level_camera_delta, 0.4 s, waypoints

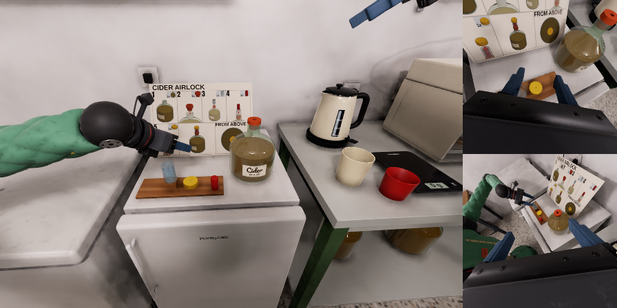R 254 -16 452, -78 60 18, 29 9 95, 110. L -155 287 480, 39 62 68, 87 0 -49, 60. Base. Camera 460, 0 55 83, 100 0 0

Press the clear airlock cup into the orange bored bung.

R498499500500500500500 L446537481500498500500 B500500500
